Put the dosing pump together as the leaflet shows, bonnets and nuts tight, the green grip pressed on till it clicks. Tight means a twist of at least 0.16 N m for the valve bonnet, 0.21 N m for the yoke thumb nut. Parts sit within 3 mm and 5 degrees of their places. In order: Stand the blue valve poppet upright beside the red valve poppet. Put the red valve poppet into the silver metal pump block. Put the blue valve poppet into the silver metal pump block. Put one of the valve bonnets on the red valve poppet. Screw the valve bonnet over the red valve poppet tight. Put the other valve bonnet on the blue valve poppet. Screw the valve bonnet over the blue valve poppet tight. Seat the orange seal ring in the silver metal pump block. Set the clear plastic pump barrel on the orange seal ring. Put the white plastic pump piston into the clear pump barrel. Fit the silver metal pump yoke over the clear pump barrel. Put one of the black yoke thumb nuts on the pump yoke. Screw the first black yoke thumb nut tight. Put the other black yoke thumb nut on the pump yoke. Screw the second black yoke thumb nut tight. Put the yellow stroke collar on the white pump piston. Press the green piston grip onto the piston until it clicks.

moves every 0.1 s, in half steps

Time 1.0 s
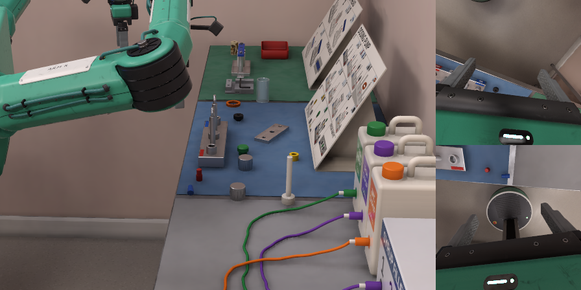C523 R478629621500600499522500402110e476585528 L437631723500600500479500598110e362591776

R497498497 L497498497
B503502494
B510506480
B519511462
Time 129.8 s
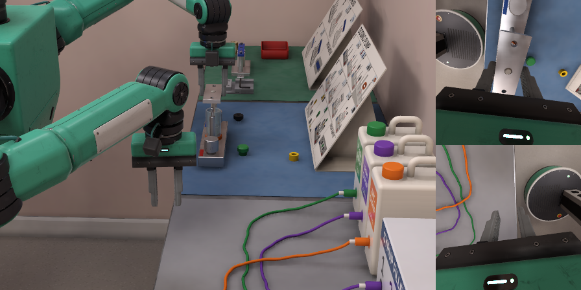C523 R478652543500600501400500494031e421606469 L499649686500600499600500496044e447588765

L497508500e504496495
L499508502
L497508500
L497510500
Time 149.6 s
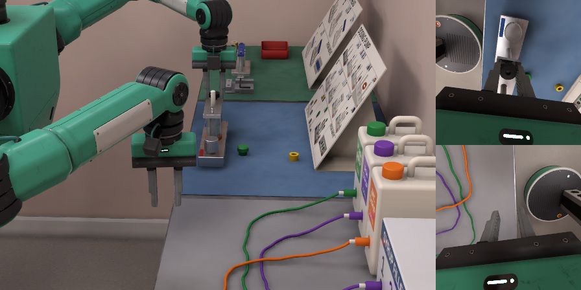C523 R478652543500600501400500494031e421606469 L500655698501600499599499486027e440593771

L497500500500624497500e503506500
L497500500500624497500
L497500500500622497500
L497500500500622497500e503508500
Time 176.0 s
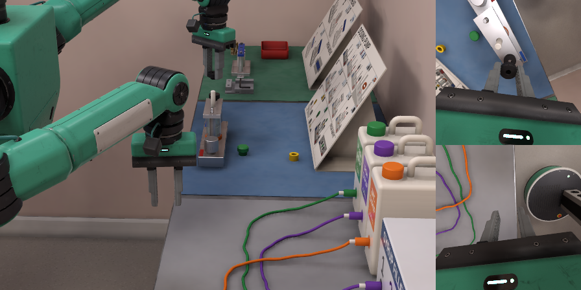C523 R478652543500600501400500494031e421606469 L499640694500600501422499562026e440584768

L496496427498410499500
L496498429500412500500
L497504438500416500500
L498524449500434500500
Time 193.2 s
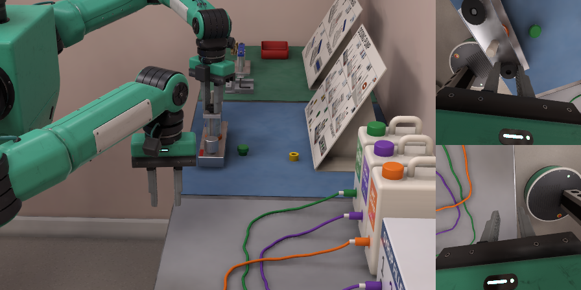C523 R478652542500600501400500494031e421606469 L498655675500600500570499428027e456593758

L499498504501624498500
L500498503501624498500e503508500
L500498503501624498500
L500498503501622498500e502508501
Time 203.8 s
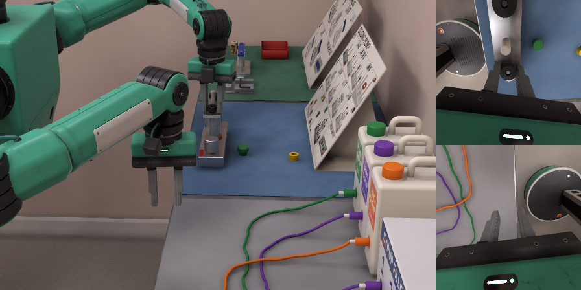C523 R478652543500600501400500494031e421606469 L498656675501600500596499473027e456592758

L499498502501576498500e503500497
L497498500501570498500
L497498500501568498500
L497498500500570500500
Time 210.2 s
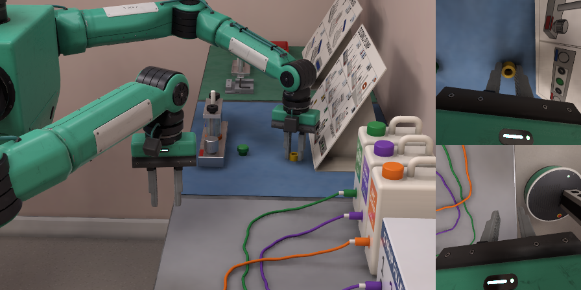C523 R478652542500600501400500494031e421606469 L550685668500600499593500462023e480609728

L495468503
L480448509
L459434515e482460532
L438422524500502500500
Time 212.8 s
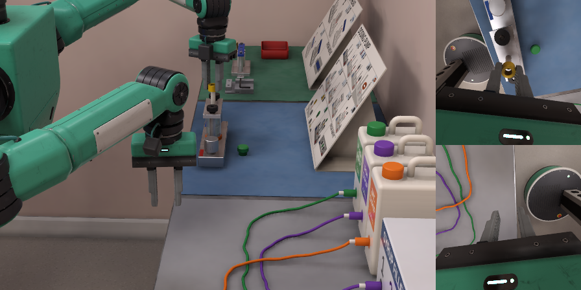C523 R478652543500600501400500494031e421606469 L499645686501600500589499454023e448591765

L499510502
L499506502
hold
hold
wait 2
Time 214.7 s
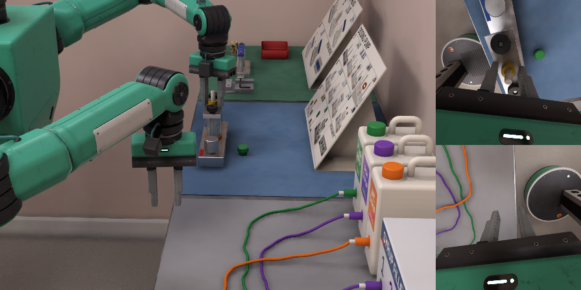C523 R478652543500600501400500494031e421606469 L499656686500600500589499454035e448594765

hold
L498496499
L498484499
L498468499
L500444500
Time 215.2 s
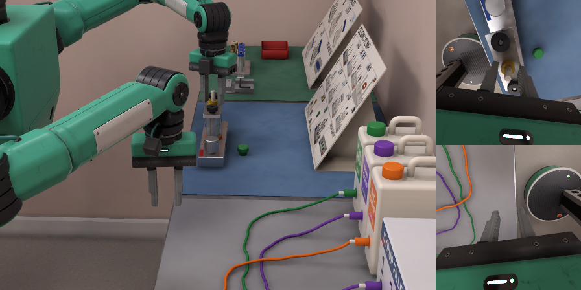C523 R478652543500600501400500494031e421606469 L499653686500600500589499454035e448593765

L507430498500506500503
L522440489499532502500e517476480
L535462483496560505500e529484472
L545484477495580506500e539498465
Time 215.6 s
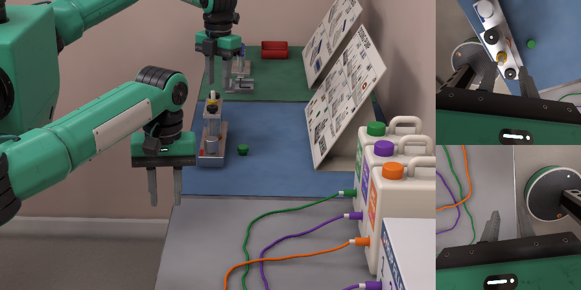C523 R478651543500600501400500494031e421606469 L503641684499600499576500435038e451589762

L548504477495584506504e543510463
L543540479496574505500e545526465
L535574483496558505500e541538469
L530600486497548503500e537542471
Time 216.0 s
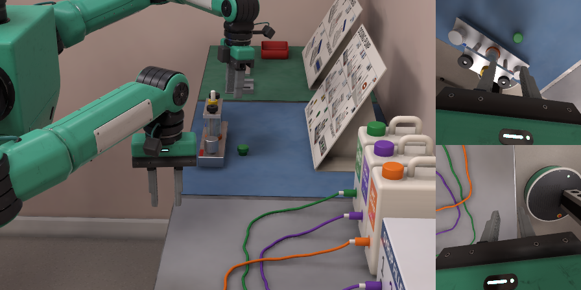C523 R478652543500600501400500494031e421606469 L512649679493600498533500406042e459593755

L525608489499542502500
L518598491499534502500
L512582495499526502503
L508556496500516500500
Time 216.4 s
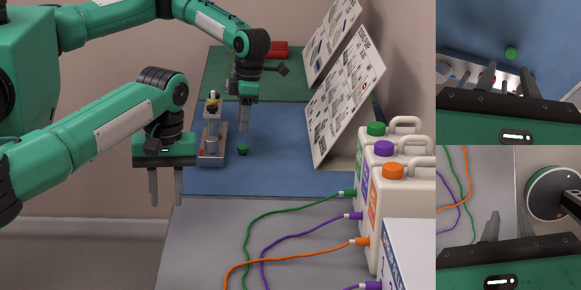C523 R478652543500600501400500494031e421606469 L517669677490600499508500400045e465602751

L503534500500508500500
L500516500500504500500
hold
hold
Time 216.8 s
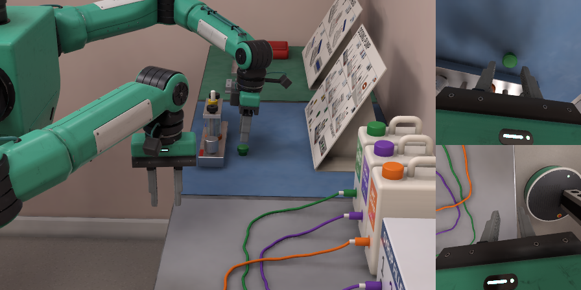C523 R478652543500600501400500494031e421606469 L518675677490599500504500400045e466605750

hold
L497506500e504498495
L497518497
L497532497
L497540497
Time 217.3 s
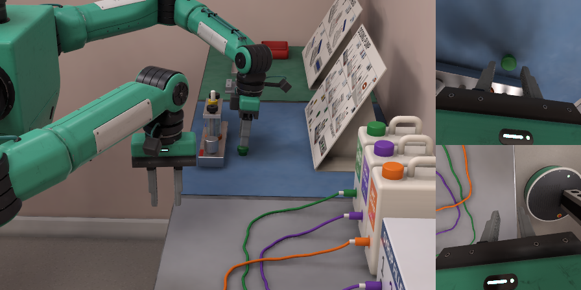C523 R478652543500600501400500494031e421606469 L518678677490599500504500400045e467606749

L497534500
L497522500500500497500
L497510500
L497502500
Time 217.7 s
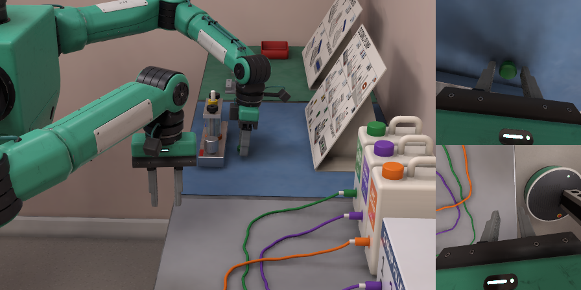C523 R478652543500600501400500494031e421606469 L518684676491600500504500400045e467608749

hold
L499498502500500500473
hold
hold
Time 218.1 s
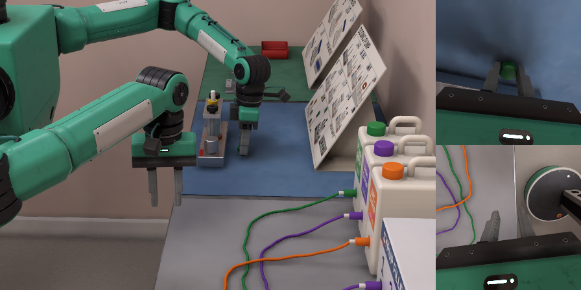C523 R478652543500600501400500494031e421606469 L518684676491600500504500400029e467609749

hold
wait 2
L499486502
L497470500
L496446502e497472500
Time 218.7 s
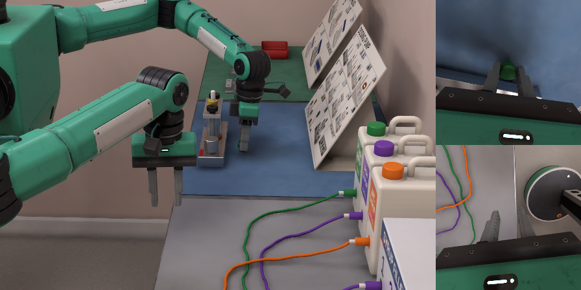C523 R478652543500600501400500494031e421606469 L518680676491600500504500400029e467607749

L493428502
L488406505
L481392510500502500500
L476384514e480452515
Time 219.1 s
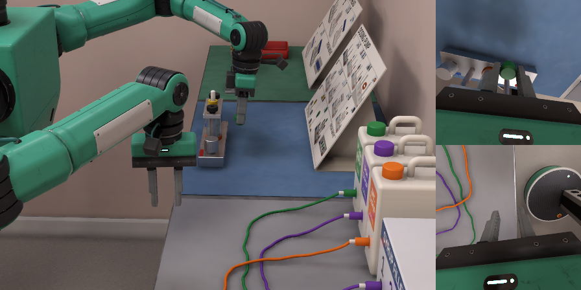C523 R478652542500600501400500494031e421607469 L515660678491600500503500400029e464600752

L472384515499504502500e479448513
L462392521
L450410529502506501500
L439444533502508501500
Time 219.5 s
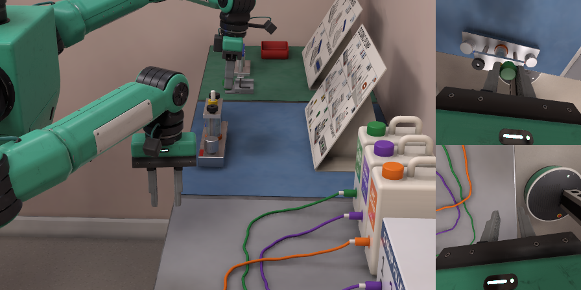C523 R478652543500600501400500494031e421606469 L506639682491600500499500400029e457591757

L438480531502508501500
L455506523499506502500
L477516512
L492514504
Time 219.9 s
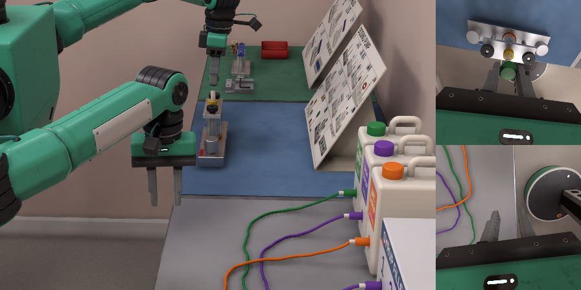C523 R478651543500600501400500494031e421606469 L499640686490600500496500400029e451592763

hold
hold
hold
hold
L497504503501500498500
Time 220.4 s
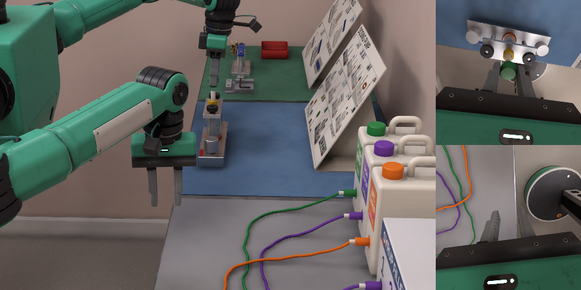C523 R478652543500600501400500494031e421606469 L499641686490600500496500400029e451592763

L496508502
L496510502
L497508500501500498500e501496498
L497508500
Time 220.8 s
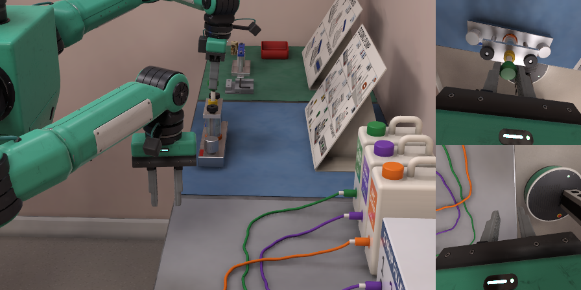C523 R478651543500600501400500494031e421606469 L499643687491600501496501400029e451593763

L497508500
L497510500
L497510500
L497510500
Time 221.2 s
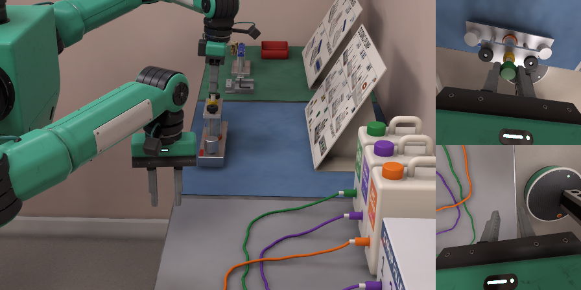C523 R478652543500600501400500494031e421606469 L498646686491600501496501400029e451593763

L499510502
L499510502
L497512500
L499516502
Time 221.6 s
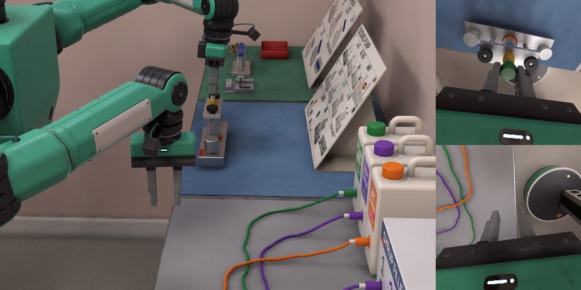C523 R478651542500600501400500494031e421606469 L498646686492600501496501400029e451594763

L499518502
L499518502
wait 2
L497518503
L497512503
L497500503
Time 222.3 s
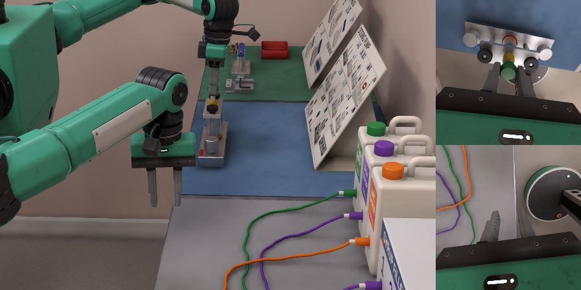C523 R478652542500600501400500494031e421606469 L498646686492600501496501400029e451594763

L497482503
L497460503
L496446502e499476494
L496450502e501476493
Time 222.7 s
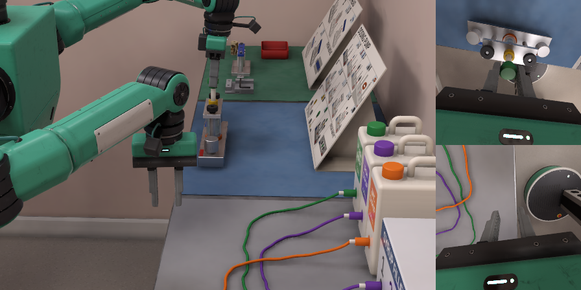C523 R478652543499600501400500494031e421606469 L499640686491600501496500400029e450592763

L497464500e502482494
L499478502
L499486502
hold
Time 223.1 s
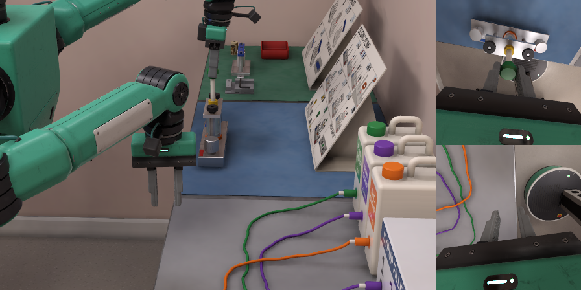C523 R478652543500600501400500494031e421606469 L498635686491600501496501400029e450589763

hold
hold
L497502500
L497512500
L497526500
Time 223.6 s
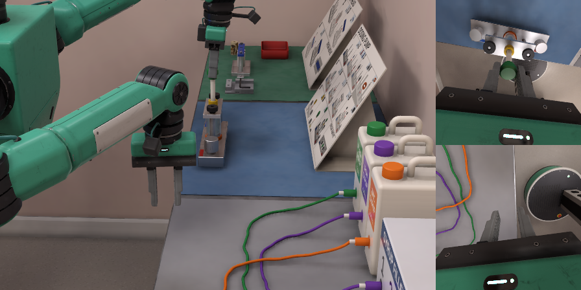C523 R478651543500600501400500494031e421606469 L498636686492600501496501400029e450590763

L499536502
L499538502
L497534500
L496528502
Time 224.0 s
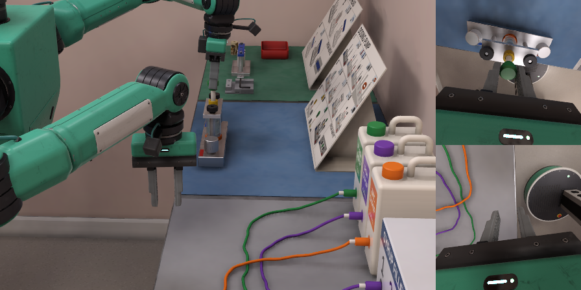C523 R478652543500600501400500494031e421606469 L499644686491600501496501400029e451593763

L497518500
L499508502
hold
hold
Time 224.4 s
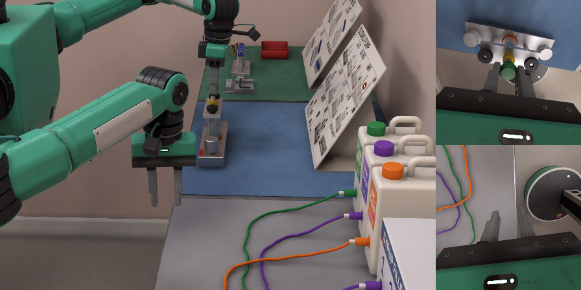C523 R478652543500600501400500494031e421606469 L499646686491600501496501400029e451594763

L497500500500500500512
hold
hold
hold
L497490500
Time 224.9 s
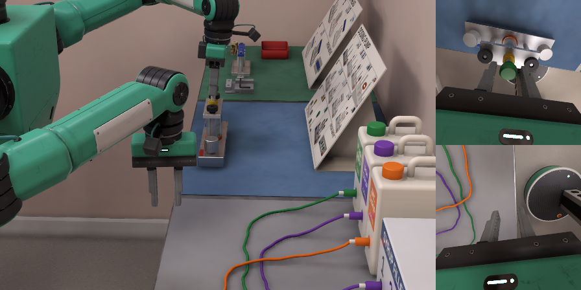C523 R478652543500600501400500494031e421606469 L499647686491600501496501400041e451594763

L497480500
L497462500e498480496
L497442500e498470493
L488424495500500500530
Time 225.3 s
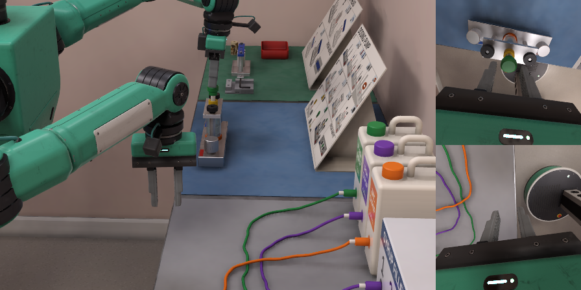C523 R478652543499600501400500494031e421606469 L498639686491600501496501400041e450591763

L469414487
L457418483500500500540
L454434480500500500531
L460454482500500500524
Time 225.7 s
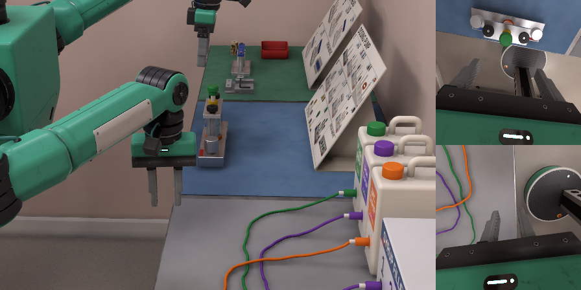C523 R478651543500600501400500494031e421606469 L491623683492600501496501400099e449585762

L471470489e497480495
L481482495
hold
hold
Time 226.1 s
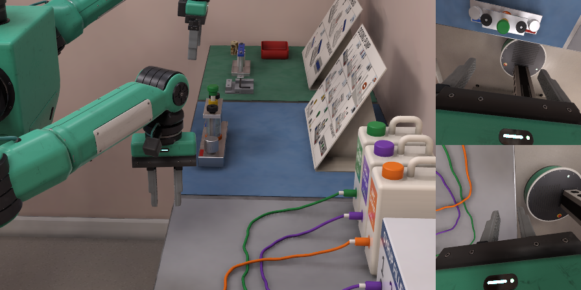C523 R478652543500600501400500494031e421606469 L487619681492600501496501400110e448582761

hold
hold
hold
hold
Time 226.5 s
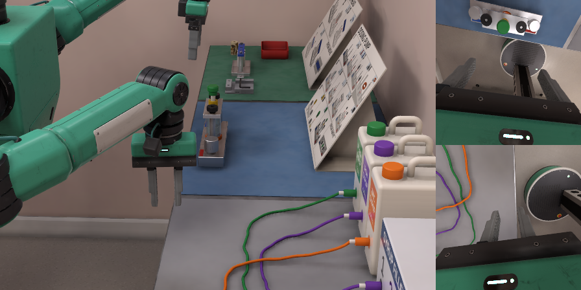C523 R478652543500600501400500494031e421606469 L487619681492600501496501400110e448582761

hold
hold
hold
hold
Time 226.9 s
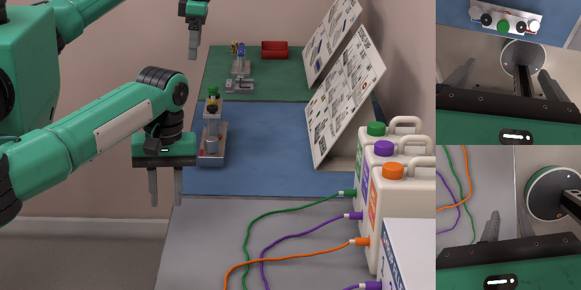C523 R478652543500600501400500494031e421606469 L487619681492600501496501400110e448582761

done
